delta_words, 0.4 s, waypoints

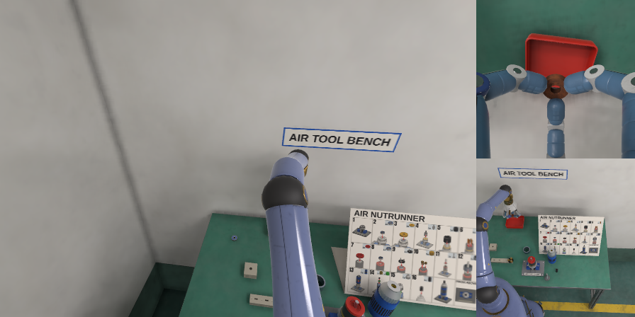R 211 634 642, 0 100 -1, -86 1 51, 20, tips 0 -18 132, 15 9 132, -15 9 132. Base. Camera 789, 0 51 86, 100 0 0

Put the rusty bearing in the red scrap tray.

R left 8 down 78 away 33 tipaway 1 cw 7 close 14t500507495i491495494m510494493 B500500500
